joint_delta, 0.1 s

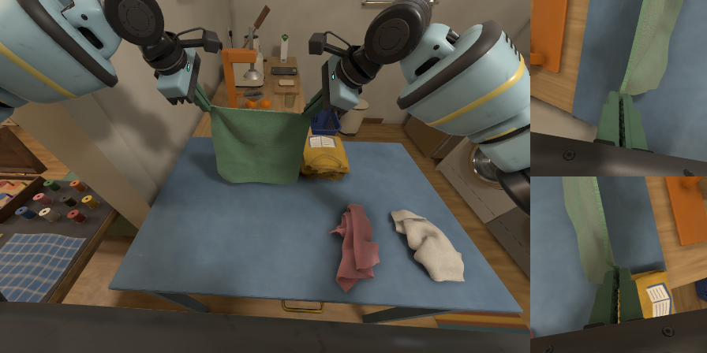R joints 109 30 -61 91 78 -82 -37, 608 -84 1108, 39 42 -82, 91 -1 42, 4. L joints 123 39 -78 93 83 -84 -37, 606 175 1118, 42 -17 -89, -90 0 -43, 2. Torso joints 427. Base. Head 3 48. Camera 182 4 1334, 67 3 -74, 5 -100 0

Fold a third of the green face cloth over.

R497499499497496505496502 L496500499498496505495498 B500500500
